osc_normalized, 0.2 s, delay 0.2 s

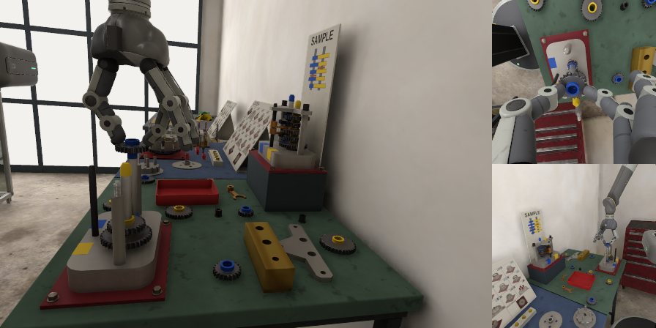R 366 -195 216, 1 0 -100, 93 -38 1, 29, tips 0 -26 175, 30 95 177, 0 26 178, -30 94 177. Base. Camera 356 -711 300, 37 89 -25, 93 -37 8

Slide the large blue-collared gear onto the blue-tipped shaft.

[-0.002, 0.001, -0.174, 0.000, 0.000, 0.000, 0.82, 0.000, 0.000, 0.000, 0.000, 0.000, 0.000, 0.000, 0.000, 0.000, 0.000, 0.000, 0.000, 0.000, 0.000, 0.000]
